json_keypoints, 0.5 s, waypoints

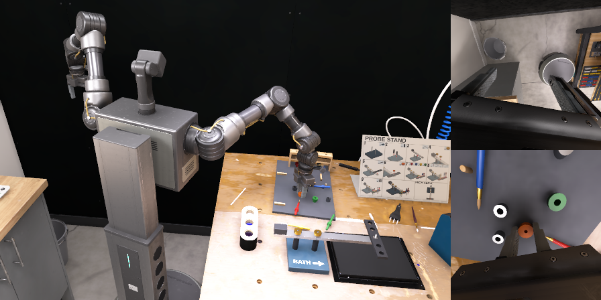R 414 -575 29, -1 0 -100, -73 -68 1, 28. L 308 576 344, 0 0 -100, 0 -100 0, 110. Base. Camera -1000 -755 1083, 79 32 -51, 39 -92 2
{"right": {"points": [415.0, -575.0, 148.9, 431.9, -558.9, 28.7, 396.8, -591.5, 29.0]}, "left": {"points": [308.2, 576.0, 464.1, 308.2, 511.0, 344.1, 308.3, 641.0, 344.1]}, "base": [0.0, 0.0, 0.000]}

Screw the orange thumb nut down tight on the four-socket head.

{"right": {"points": [414.3, -574.8, 177.3, 429.6, -560.5, 57.2, 398.1, -589.7, 57.4]}, "left": {"points": [308.3, 575.8, 464.2, 308.3, 510.8, 344.2, 308.3, 640.8, 344.2]}}
